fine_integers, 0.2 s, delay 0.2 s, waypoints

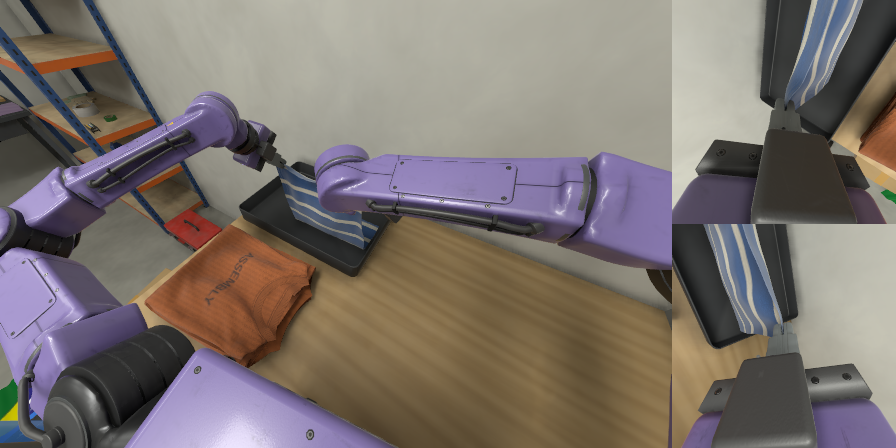R 509 140 1079, 73 14 -67, 68 -12 72, 2. L 553 368 1071, 63 -10 -77, -76 13 -64, 2. Base. Head 22 48. Camera 123 30 1406, 62 25 -74, 38 -93 0
50927,13954,107924,18393,17352,9461,217,55288,36847,107074,-16803,19797,-7109,207,0,0,0,3848,8364

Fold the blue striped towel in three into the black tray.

51618,13812,107725,18368,17330,9491,465,55985,36716,106881,-16783,19740,-7205,318,-19,0,-6,3828,8357
